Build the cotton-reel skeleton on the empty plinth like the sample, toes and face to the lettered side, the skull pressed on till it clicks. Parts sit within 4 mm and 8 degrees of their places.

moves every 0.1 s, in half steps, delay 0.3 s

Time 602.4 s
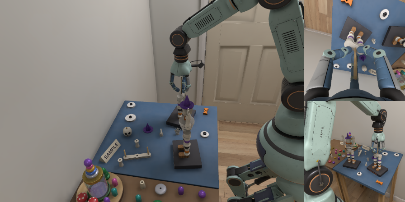C536 R522640466501600501454501411018t500484646i515509646m486509647e589533431

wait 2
R500484500
R500464500
R500436498
R504416496t500494500i505503500m495503500
R513420483t500483500i514508500m486508500
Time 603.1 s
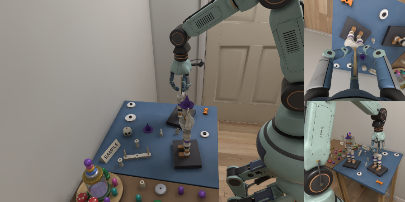C536 R522636466501600501454501411018t500484647i515508646m485509647e590532430

R527442467
R542476444498498500500
R553506428498496500500
R555536426498496500500
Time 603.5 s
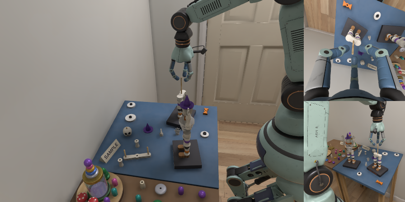C536 R525620462500600502454502411041t500470647i524514646m476514647e599529426

R549560432498496500500
R544576440
R538584448
R532588455500498500500
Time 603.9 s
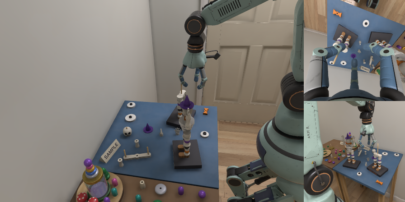C536 R536627447500600501457501410050t500467647i529516646m471517647e610526421

R528592459498496500500
R523596469
R513600481
R506594492500500500500
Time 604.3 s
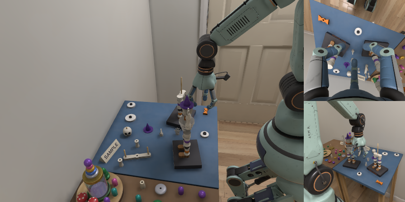C536 R544646436500600500458500409050t500467647i529516646m471517647e608526421

R502578498
R502556500
R500534500
R500514500
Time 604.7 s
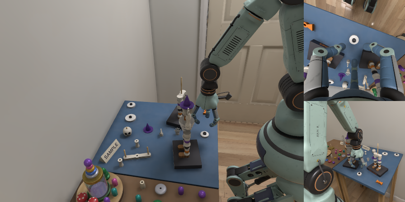C536 R546666433500600500459500409050t500467647i529516646m471517647e593530424

hold
R500500500
hold
hold
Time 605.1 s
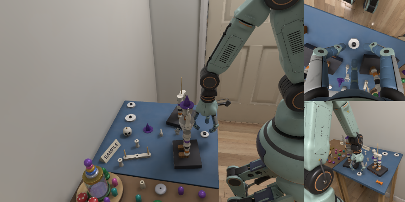C536 R546670433500600500459500409050t500467647i529516646m471517647e589532425

R500516500
R500532500
R500546500
R500550502
R500540502
